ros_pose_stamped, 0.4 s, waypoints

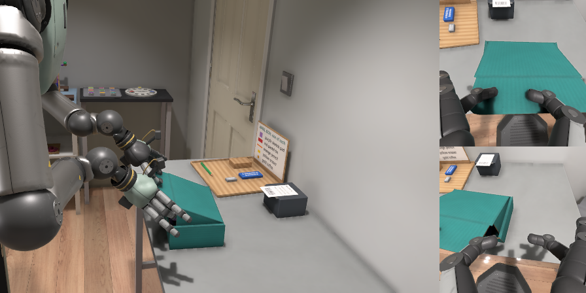R 390 -72 158, 74 16 -66, 23 -97 2, 47, tips 0 -33 130, 23 102 130, 0 31 130, -23 102 130. L 389 130 153, 66 -6 -75, -10 -100 0, 46, tips 0 32 129, 23 -103 129, 0 -31 130, -23 -103 129. Base. Camera 252 -997 695, 25 90 -35, 97 -24 8
right_pose: {position: {x: 0.3905, y: -0.0716, z: 0.1581}, orientation: {x: -0.903, y: -0.110, z: -0.413, w: 0.041}}
right_gripper: {position: 0.0468}
right_thumb: {thumb_x: 0.0000, thumb_y: -0.0335, thumb_z: 0.1296}
right_index: {index_x: 0.0230, index_y: 0.1016, index_z: 0.1295}
right_middle: {middle_x: 0.0000, middle_y: 0.0310, middle_z: 0.1303}
right_ring: {ring_x: -0.0230, ring_y: 0.1016, ring_z: 0.1295}
left_pose: {position: {x: 0.3885, y: 0.1296, z: 0.1525}, orientation: {x: 0.934, y: -0.047, z: 0.354, w: 0.016}}
left_gripper: {position: 0.0458}
left_thumb: {thumb_x: 0.0000, thumb_y: 0.0324, thumb_z: 0.1290}
left_index: {index_x: 0.0230, index_y: -0.1026, index_z: 0.1293}
left_middle: {middle_x: 0.0000, middle_y: -0.0311, middle_z: 0.1304}
left_ring: {ring_x: -0.0230, ring_y: -0.1026, ring_z: 0.1290}
base: {forward: 0.0000, left: 0.0000, turn_left: 0.000}

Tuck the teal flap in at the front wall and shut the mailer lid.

right_pose: {position: {x: 0.4656, y: -0.0100, z: 0.1498}, orientation: {x: -0.914, y: -0.188, z: -0.358, w: 0.035}}
right_gripper: {position: 0.0459}
right_thumb: {thumb_x: 0.0000, thumb_y: -0.0323, thumb_z: 0.1284}
right_index: {index_x: 0.0230, index_y: 0.1021, index_z: 0.1291}
right_middle: {middle_x: 0.0000, middle_y: 0.0312, middle_z: 0.1301}
right_ring: {ring_x: -0.0230, ring_y: 0.1021, ring_z: 0.1291}
left_pose: {position: {x: 0.3736, y: 0.1322, z: 0.1018}, orientation: {x: 0.934, y: -0.048, z: 0.354, w: 0.017}}
left_gripper: {position: 0.0460}
left_thumb: {thumb_x: 0.0000, thumb_y: 0.0329, thumb_z: 0.1296}
left_index: {index_x: 0.0230, index_y: -0.1017, index_z: 0.1297}
left_middle: {middle_x: 0.0000, middle_y: -0.0308, middle_z: 0.1303}
left_ring: {ring_x: -0.0230, ring_y: -0.1023, ring_z: 0.1292}
base: {forward: 0.0001, left: -0.0001, turn_left: 0.000}
